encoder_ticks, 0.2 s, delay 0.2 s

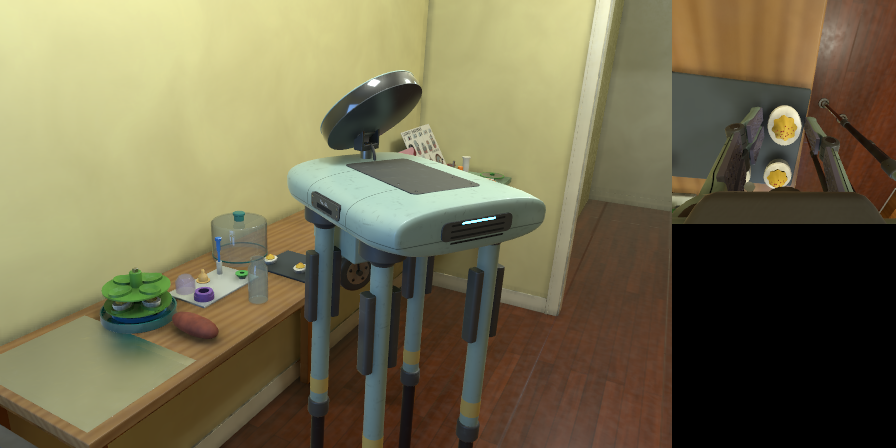R joints 88 100 -76 130 -73 94 -82, 555 -131 34, 0 0 -100, -82 -58 0, 53. Torso joints 616. Base. Camera -940 686 755, 83 -46 -33, -48 -88 3
3051,3184,1180,3522,1213,3119,1113,53,616,0,0,2048

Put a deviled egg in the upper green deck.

3051,3185,1181,3522,1214,3120,1113,39,616,0,0,2048
